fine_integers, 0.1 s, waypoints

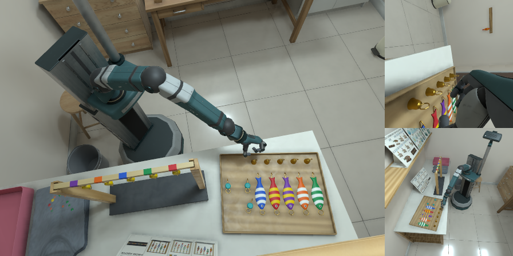R 811 106 884, 45 -41 -79, 66 75 -1, 25, tips 16 19 106, 16 75 107, 6 43 74. Base. Camera 796 -249 1908, -29 29 -91, 85 52 -10
81080,10596,88450,8922,23525,-3089,2460,1614,1939,10644,1644,7478,10745,636,4321,7428,0,0,0

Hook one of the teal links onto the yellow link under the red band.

81085,10555,88462,8894,23533,-3047,2583,1622,1865,10619,1578,7442,10785,638,4322,7439,0,0,-731
